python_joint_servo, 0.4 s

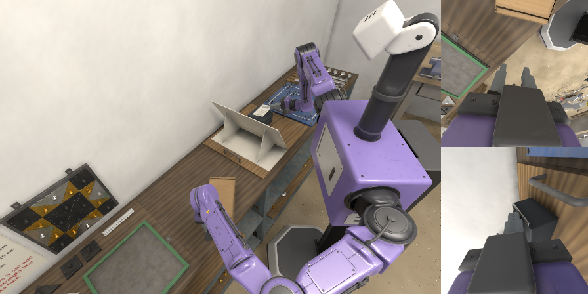R joints 150 67 -72 105 -87 94 74, 226 -683 112, 84 -42 -34, -30 15 -94, 0. L joints 81 38 91 95 -65 -104 -2, 517 136 164, 0 0 -100, -100 3 0, 35. Torso joints 819. Base. Camera 386 493 976, 12 -69 -72, -99 -8 -9
right.servo_j([2.612, 1.172, -1.258, 1.828, -1.521, 1.646, 1.289])
right.gripper.move(0.000)
left.servo_j([1.422, 0.668, 1.582, 1.666, -1.127, -1.810, -0.027])
left.gripper.move(0.035)
torso.move(0.819)
base.move(0.000, 0.000, 0.000)

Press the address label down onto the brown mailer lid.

right.servo_j([2.630, 0.967, -1.300, 2.025, -1.511, 1.691, 1.292])
right.gripper.move(0.001)
left.servo_j([1.422, 0.669, 1.582, 1.667, -1.128, -1.810, -0.028])
